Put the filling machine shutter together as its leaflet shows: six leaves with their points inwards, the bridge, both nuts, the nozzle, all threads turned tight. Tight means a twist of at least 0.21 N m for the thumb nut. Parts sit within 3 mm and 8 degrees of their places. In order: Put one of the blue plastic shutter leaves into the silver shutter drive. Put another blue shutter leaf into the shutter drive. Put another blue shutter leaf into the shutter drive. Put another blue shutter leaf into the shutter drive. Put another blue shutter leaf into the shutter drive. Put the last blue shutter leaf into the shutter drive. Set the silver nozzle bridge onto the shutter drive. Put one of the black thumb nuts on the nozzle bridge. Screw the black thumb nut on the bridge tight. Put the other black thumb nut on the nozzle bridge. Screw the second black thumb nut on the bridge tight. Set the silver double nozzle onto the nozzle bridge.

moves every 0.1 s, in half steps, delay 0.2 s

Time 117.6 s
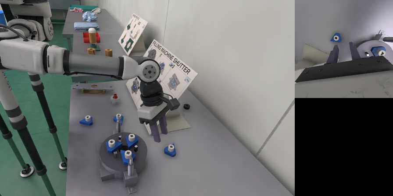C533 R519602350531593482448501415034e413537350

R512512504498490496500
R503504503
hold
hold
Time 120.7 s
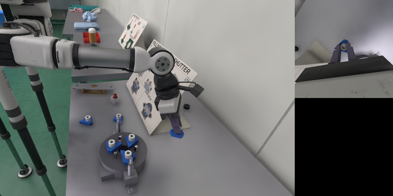C533 R529590349537592490475500403019e417534352

hold
B496500500
B486499500
B473499500
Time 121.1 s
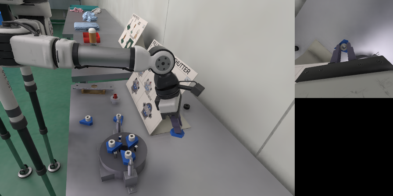C533 R529590349537592490476499403019e417534352

B459498500
B448498499
B442498499
B440498499
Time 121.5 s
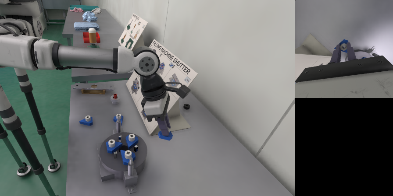C533 R513590344537592490476499403019e401534347

B442498500
B447498500
B456498500
B468499500
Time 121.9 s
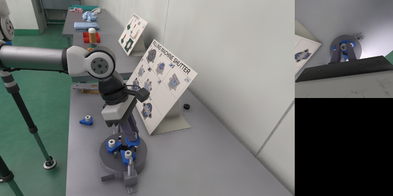C533 R488590336537592490475500403019e377534340

B483499500
hold
hold
hold
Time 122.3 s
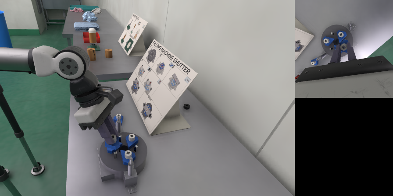C533 R480590333538592490475500403019e368534337

hold
hold
hold
hold
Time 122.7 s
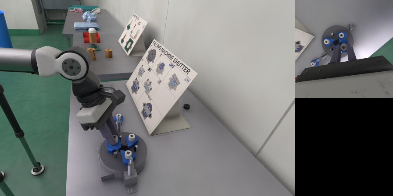C533 R480590334537592490475500403019e368534338

R502512501500496500500
R502526501500492500500
R503534500500492500500
R503530500500494500500
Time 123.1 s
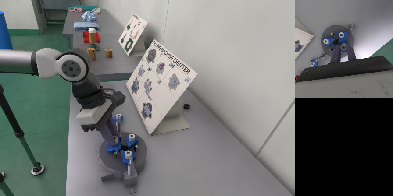C533 R480593334537592491478499402019e369535338

R502518501500496500500
R500506500
hold
hold
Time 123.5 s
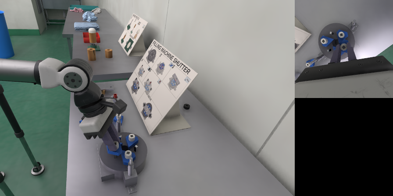C533 R481597334538592492481499402019e369538337

R500506500
R500514497
R500520497
R501524498
R500524500
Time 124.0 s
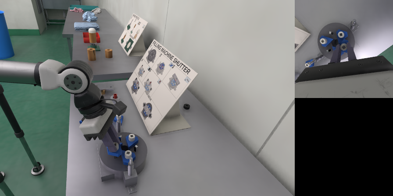C533 R481599333538592492481499402019e369539337

R500524500
R500520500
R500514500
hold
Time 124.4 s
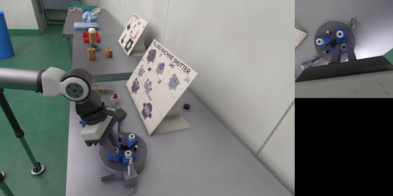C533 R481604333538592492481500402019e369542337

R498504499
hold
hold
R500504500502500501510
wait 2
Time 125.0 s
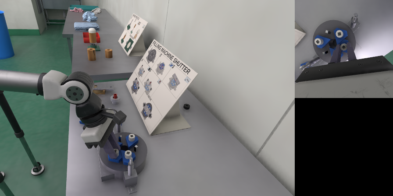C533 R481605333538592492482500402019e369542337

hold
hold
hold
hold
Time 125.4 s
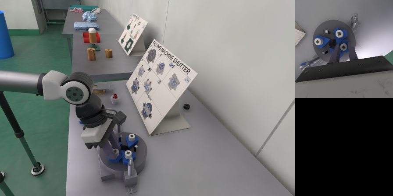C533 R481606333538592493481500402029e369542337

hold
hold
R493482499
R483466505
R472458516
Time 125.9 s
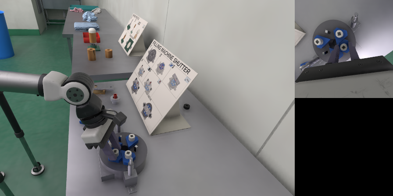C533 R480604333538592493482500402029e369541337

R461462530500500500505
R450476550500502503500
R441492568
R437504578500502503500
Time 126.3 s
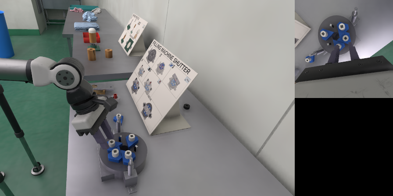C533 R472597340537592493481500402029e361536335

R438510581
R439512579500502503500
R439514579
R439516579502502504500
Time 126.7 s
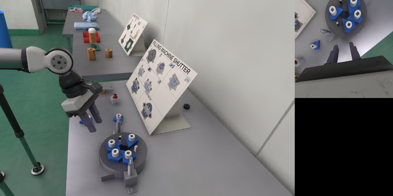C533 R459598357536593492479499402034e353532333

R439518579
R443520577500502503500
R448522571500504503500
R463524555
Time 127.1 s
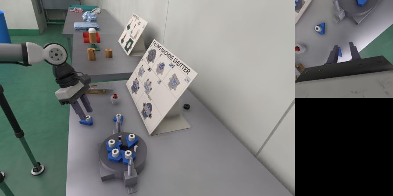C533 R446602375535593492478499402034e350531333

R480524535
R492514517
hold
hold
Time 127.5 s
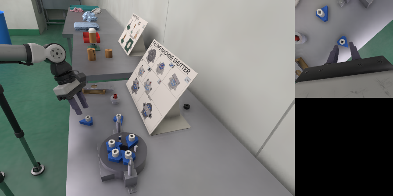C533 R441606383534594491477500403034e352532333

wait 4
R500502500
hold
hold
hold
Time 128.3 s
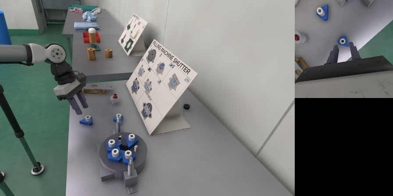C533 R441606383534594492477500403034e352532333

R507512501
R513528503500498500500
R516538503
R516540500502498501500
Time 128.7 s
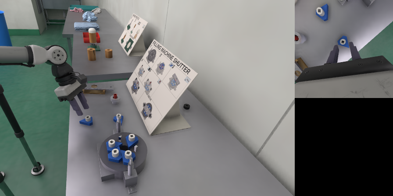C533 R442609384534594492477500403034e354534333

R511530499
R507520498500500500500
hold
R503502500
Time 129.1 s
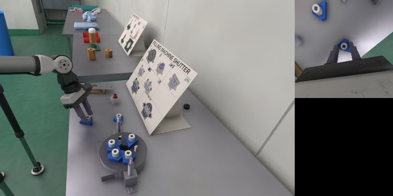C533 R445616383533594493478500402034e357538334

hold
R500500500500500500466
hold
hold
hold
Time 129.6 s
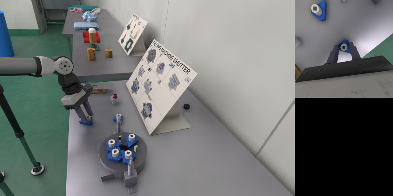C533 R445616383533594493478500402034e357539334

hold
hold
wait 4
R500478500
R504456495
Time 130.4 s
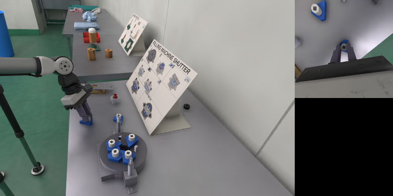C533 R445616383533594493478500402019e357539334

R517442475
R535438453
R548442433500498500500
R556450424
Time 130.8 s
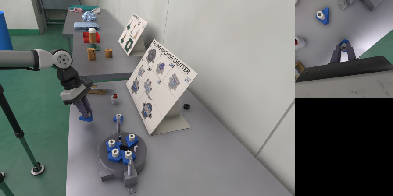C533 R448606380533594492478500402019e355532334

R561456421
R567462420500498500500
R571470421
R576478428
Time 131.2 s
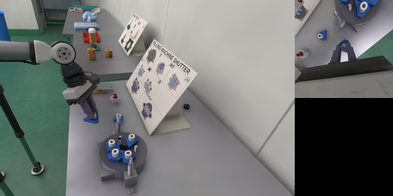C533 R460596363533594493479500402019e358530335

R586488438
R594496447500498497500
R599506459
R597514468
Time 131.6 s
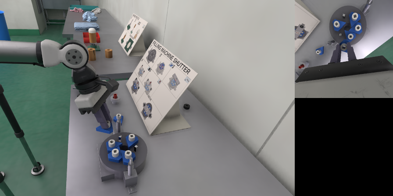C533 R477592348532594494480500402019e371532339

R575522480498500499500
R546526488
R522518495
hold
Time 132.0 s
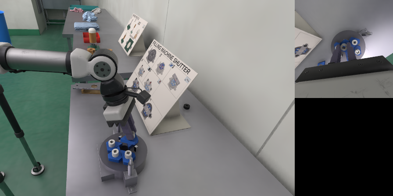C533 R495595341533594495481501402019e386537347

R500502500
hold
R500502500
R500508500
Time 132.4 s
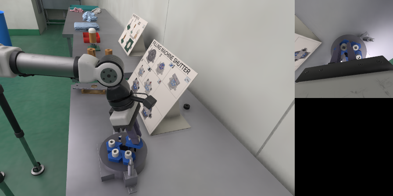C533 R496597341533594494481500402019e387538347

R500514500499498502500
R498522499
R500526500
R500526500
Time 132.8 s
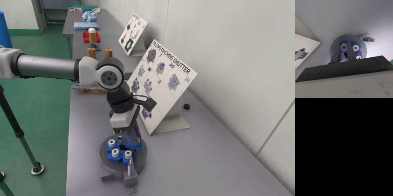C533 R496600341533594494482500402019e387539347

R500524500
R500520500
R500514500
hold
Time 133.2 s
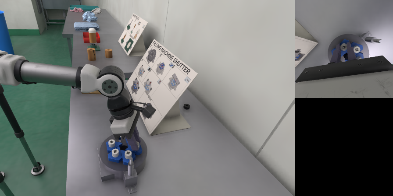C533 R496605341533594494482500402019e387542347

R498506499502500501500
hold
hold
R500506500500500500510
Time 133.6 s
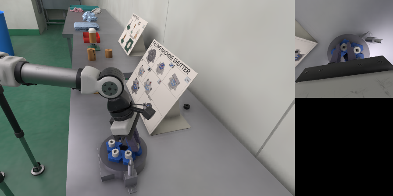C533 R496605341533594494482500402019e387542347

hold
hold
hold
hold
R500498500
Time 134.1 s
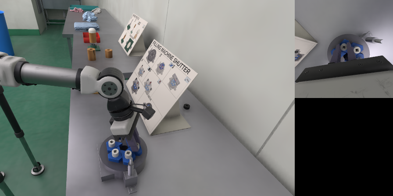C533 R496606341533594494482500402029e387542347

hold
hold
hold
R494482501
R489466504
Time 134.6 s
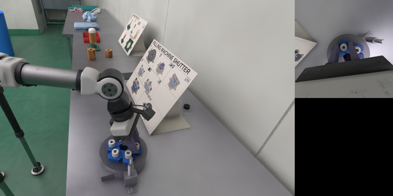C533 R496606341533594494482500402029e387542347

R485456516500504500500
R484458533502508501505
R488466560500510503500
R493478582499514502500
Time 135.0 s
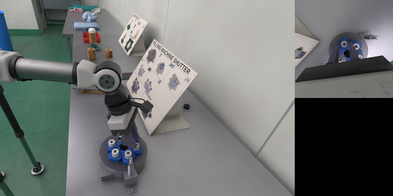C533 R494599343533594493480500402029e384537346

R495486596500516500500
R489494597500518500500e516486513
R477504592500520500500
R466512588500520500500
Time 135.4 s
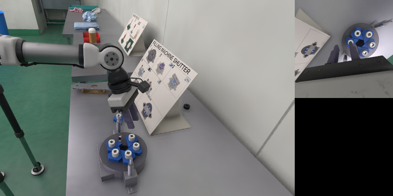C533 R492594361532594490470500405034e387532348

R452520579500520500500
R441528571500522500500
R435536558500522500500
R439538551500520500500
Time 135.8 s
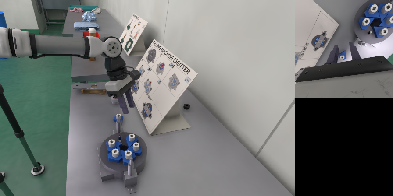C533 R484597380530594485455500411034e387529348

R454534538500516500500
R473530524500512500500
R488518511
hold
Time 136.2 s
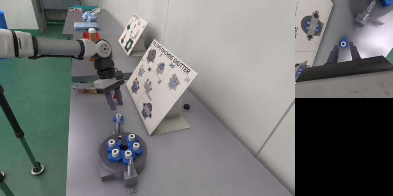C533 R473604390529594481443500418034e386531348

hold
hold
R506514499502496501500
R511530496502494501500
R515540494499494502500
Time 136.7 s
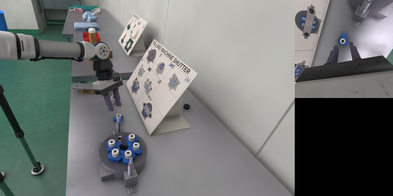C533 R472606391528594481442500418034e387532348

R515540494
R510532498500498500500
R508520496
R503510497
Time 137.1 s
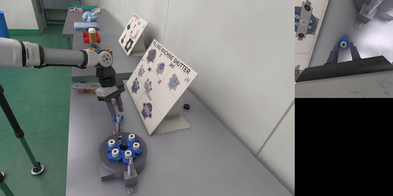C533 R475615390528594481445500416034e389536349

hold
hold
R500500500500500500466
hold
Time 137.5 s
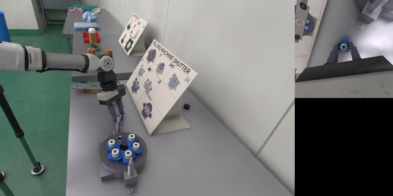C533 R475616389528594482446500416034e389537349

hold
hold
hold
hold
hold
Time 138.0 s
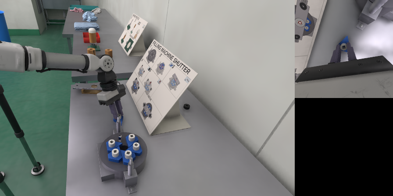C533 R475617389528594481446500416019e389537349

hold
R500480500
R495458496500498500500
R482442478500490500500
R469436455502482501500
R461440433502478501500
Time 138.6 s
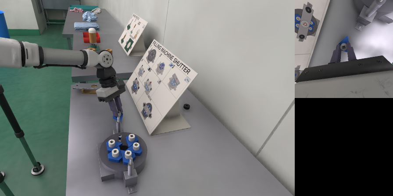C533 R474609387529594482449500414019e385533347

R461448420502476501500
R472456411500476503500
R487464405499478502500
R508474404500478500500
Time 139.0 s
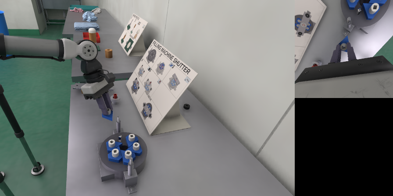C533 R466597371530595488464500407019e368527339

R530482408500480500500
R555498431500484500500
R571512459498488499500
R564522484498494499500
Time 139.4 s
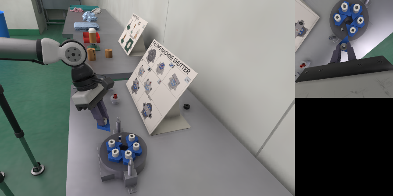C533 R472593352532595493478500402019e366529337

R546524501498498499500
R523514506
hold
R502500501
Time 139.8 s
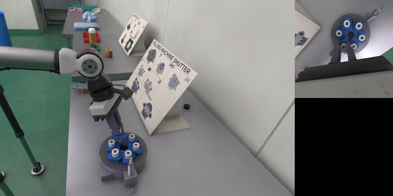C533 R482597350532594493481499402019e374533340

hold
hold
R500506503
R502512504
R502520504
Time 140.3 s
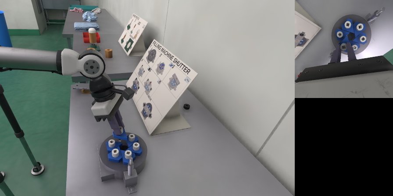C533 R482598350532594493481499402019e375533340

R500524500502500501500
R500526500
R500524500
R500518500
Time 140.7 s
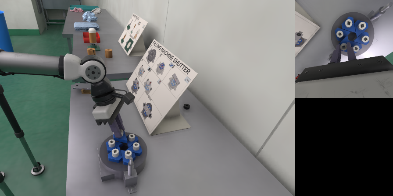C533 R482603351532595494481500402019e375536341

R500512500
hold
R500506500
hold
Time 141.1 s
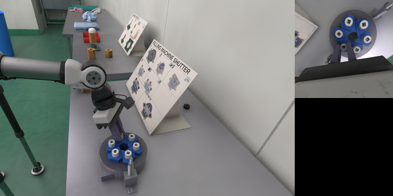C533 R482605351532594494481500402019e375537340

hold
R500506500500500500510
hold
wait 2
R500504500
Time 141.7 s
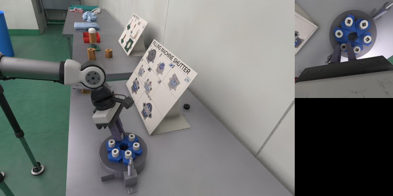C533 R482605351533594493481500402019e375537340

hold
hold
hold
R493480502
R485460503502498501500
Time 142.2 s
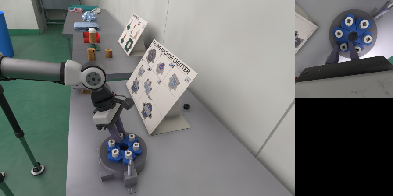C533 R482606351532594493481500402029e375537340

R468452498
R456460498500496500500
R443478513499492502500
R438494540500492503540
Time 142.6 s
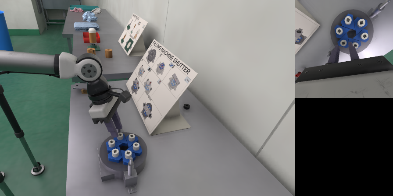C533 R477598351532594494482500402029e369532338

R439498566500492503540
R446496587502494501540e477488494
R451494596502494501540e488488498
R455494597500494503534e499484502
